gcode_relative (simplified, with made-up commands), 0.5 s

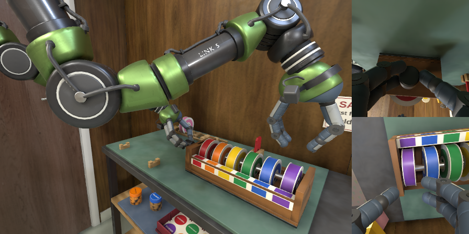R 388 -670 1026, 16 -4 -99, 31 95 2, 29, tips 0 -23 145, 12 23 147, -12 23 147. L 493 -377 930, -23 -67 -70, 95 -32 0, 18, tips 0 19 145, 12 -14 146, -12 -19 146. Base. Camera -22 -604 1155, 86 45 -24, 46 -89 1

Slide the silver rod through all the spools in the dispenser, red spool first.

T1 G91 G1 X0.0 Y0.0 Z0.0 A0.0 B0.0 C0.0 S29.1
T2 G91 G1 X-4.5 Y-12.7 Z-0.6 A0.0 B0.0 C0.0 S3.9
